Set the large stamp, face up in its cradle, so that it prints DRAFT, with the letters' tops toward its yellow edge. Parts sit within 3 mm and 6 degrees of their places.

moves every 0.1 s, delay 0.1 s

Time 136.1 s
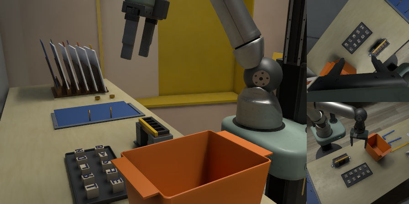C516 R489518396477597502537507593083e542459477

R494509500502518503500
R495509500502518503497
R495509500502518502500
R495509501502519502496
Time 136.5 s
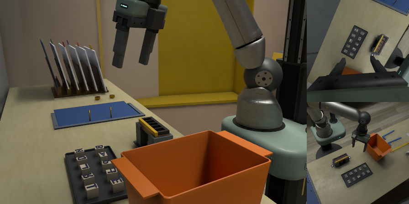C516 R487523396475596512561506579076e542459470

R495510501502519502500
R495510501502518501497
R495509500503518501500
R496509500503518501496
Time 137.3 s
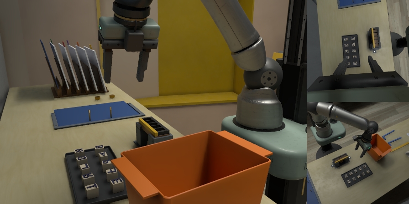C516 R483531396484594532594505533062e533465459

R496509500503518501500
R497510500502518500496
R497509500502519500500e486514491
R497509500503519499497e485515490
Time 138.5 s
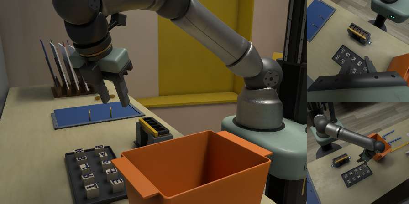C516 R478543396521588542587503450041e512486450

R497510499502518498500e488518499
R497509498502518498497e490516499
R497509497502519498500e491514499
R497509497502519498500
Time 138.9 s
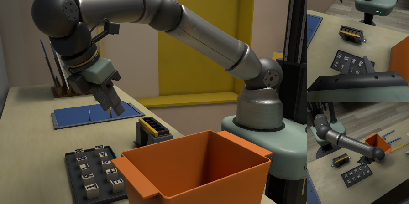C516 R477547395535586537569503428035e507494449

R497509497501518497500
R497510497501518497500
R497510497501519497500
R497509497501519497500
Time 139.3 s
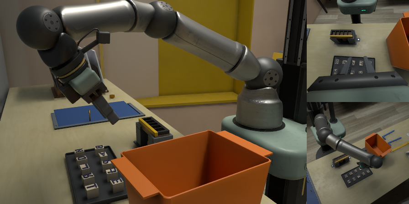C516 R476552393548584527546503411035e503499449

R497506498500513498500
R498503499500506500500
hold
R500500500500500500500
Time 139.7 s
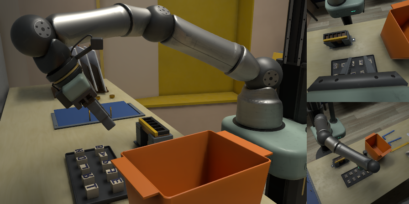C516 R475554392553583519531502405035e502502450

hold
R499502499500504499500
R497506497500512498500
R496509497500518497500
R496509496500519497500
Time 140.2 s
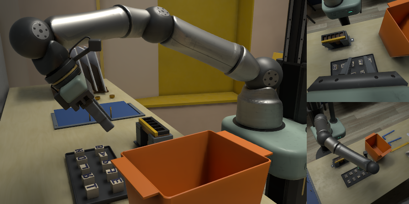C516 R474555392556582515523502403035e501503451

R496509496500519497500
R495510496500519497500
R495509496499519498500
R495509495499519498500
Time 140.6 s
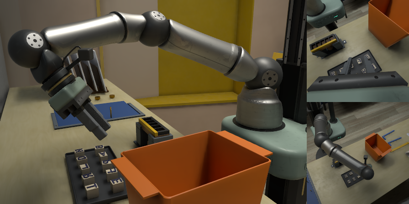C516 R472559390561579498494502400035e499506456

R495509495499518497500
R494509495499518497500
R494509496498519498500e501497517
R494509496498519498500
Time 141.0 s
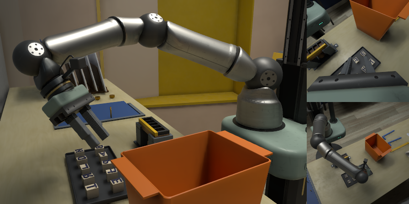C516 R470563388561576479466502406035e498507463

R493509496498519498500
R493509496498519498500
R493508496498519498500
R493509496498519498500
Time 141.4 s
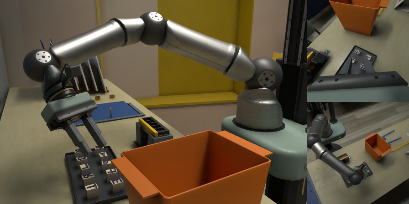C516 R467567386554574460440501420035e499506471

R493508496497518498500
R493507497497518498500
R494506497498517499500
R496504498498513500500
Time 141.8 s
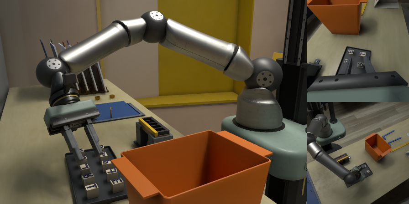C516 R464571384543570443420500440035e500504479

R498504499499508500500
R499506500
R499506500
hold
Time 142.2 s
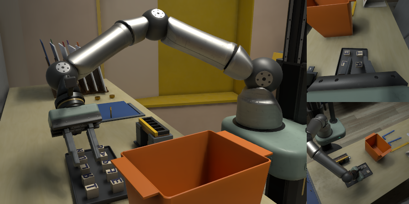C516 R463573384535569437413500451035e501503483

R500500500
hold
hold
R500503500
R500508500
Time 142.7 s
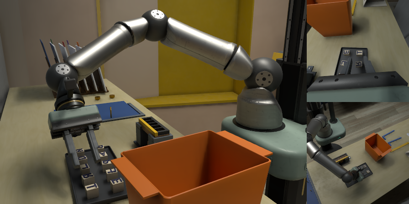C516 R463574384535569437413500451035e501504483

R500512500
R500514500
R500514500
R501512500
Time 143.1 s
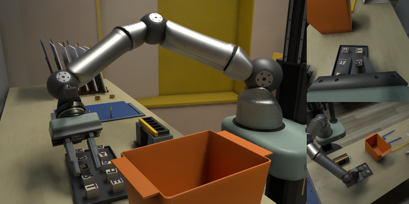C516 R463579384535569437413500451035e500506483

R501508500
hold
hold
R500500500500499500480
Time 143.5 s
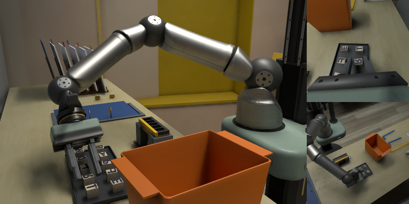C516 R463582384535569437413500451035e499508483

hold
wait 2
R500499500
R500493500500501500490
R500485499
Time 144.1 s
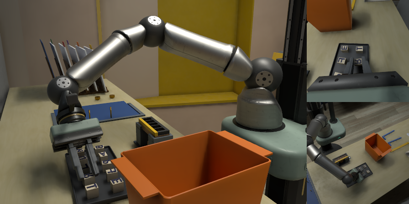C516 R463582384536569437413500450023e499508482

R500480500
R500480500
R500486500
hold
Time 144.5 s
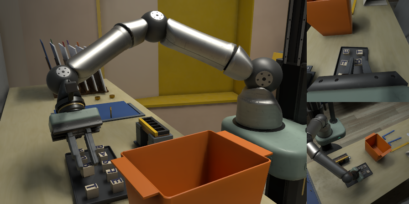C516 R463574384535569437413500451023e501504483

hold
R500499501
R503490506
R508480512
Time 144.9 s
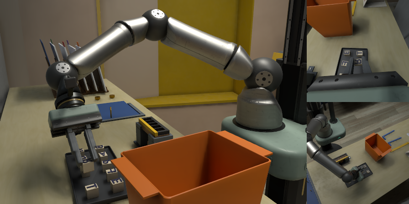C516 R463573384535569437413500451023e501503483

R514477520500501500500
R519480527500502499500e522474525
R523481533500503499500
R525483535500502500500
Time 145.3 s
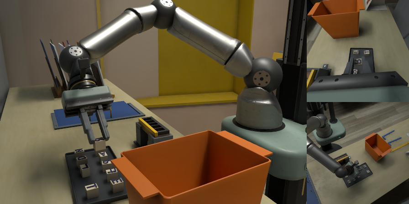C516 R470563394534569436412500453023e508494491

R525486536500502500500
R526488536500502499500
R526490537500502499500
R525492537500502500500
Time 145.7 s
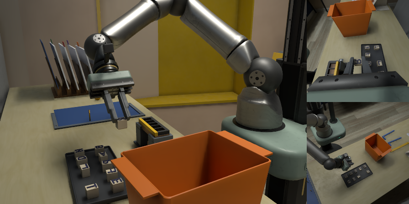C516 R481557410531569435410500457023e522484504

R525494537
R525496536500501499500
R523499532500502499500
R520501528500502500500
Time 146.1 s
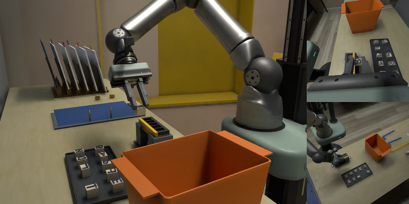C516 R492555426529569434408500460023e538477515

R513503519500502500500
R507505511
R503507504
R501508501
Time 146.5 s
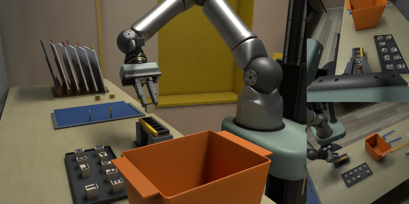C516 R497556434528569433408500462023e547475520

R500507500
R500505500
hold
hold
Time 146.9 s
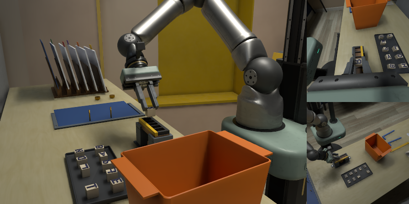C516 R497559434528569433408500462023e545477521

hold
R499501500
R499504500
R500505500
R500505500
R499506500
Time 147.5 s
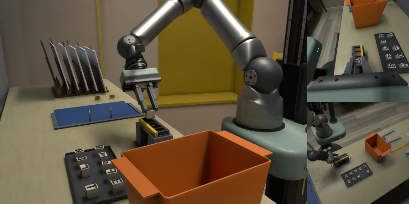C516 R497560434528569433408500462023e545477521

R499506500500501500500
R500506501
R501505501
R500505500
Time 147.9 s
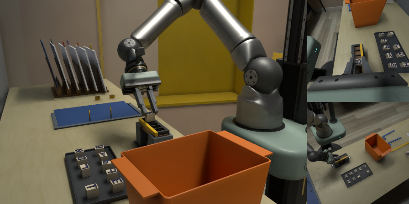C516 R497563434527569433407500462023e544478522

R500505500
R500506500
R500506500
R500504500
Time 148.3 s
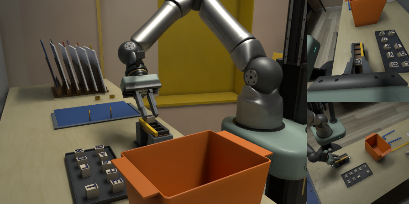C516 R497565434527569433407500462023e542479522

R500500500
hold
hold
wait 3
R500500500500500500512
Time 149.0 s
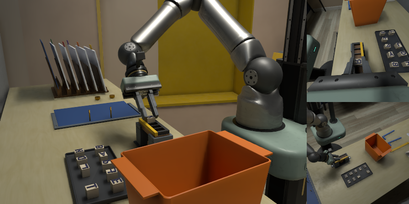C516 R497566434527569433407500462023e542480522

hold
hold
hold
R499498500
R500491500
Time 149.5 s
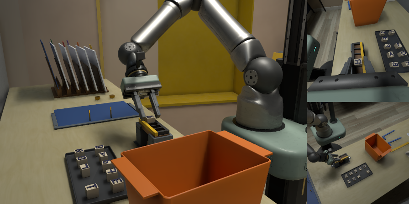C516 R497566434527569433407500462035e542480522

R499486499
R494488496500499500500
R487494492
R479499486500499500500
